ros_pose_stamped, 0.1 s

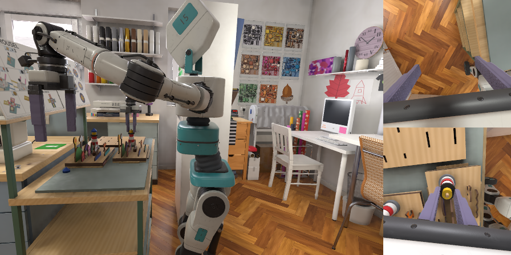R 467 -360 148, 0 0 -100, -99 12 0, 32. L 455 420 288, 0 0 -100, 0 -100 0, 128. Base. Camera 79 1011 416, -1 -99 -17, -100 0 4
right_pose: {position: {x: 0.4667, y: -0.3602, z: 0.1480}, orientation: {x: 0.665, y: -0.747, z: 0.001, w: 0.002}}
right_gripper: {position: 0.0316}
left_pose: {position: {x: 0.4555, y: 0.4197, z: 0.2883}, orientation: {x: 1.000, y: 0.000, z: 0.000, w: 0.000}}
left_gripper: {position: 0.1280}
base: {forward: 0.0000, left: 0.0000, turn_left: 0.000}

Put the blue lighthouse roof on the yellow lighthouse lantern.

right_pose: {position: {x: 0.4667, y: -0.3601, z: 0.1530}, orientation: {x: 0.665, y: -0.746, z: 0.001, w: 0.002}}
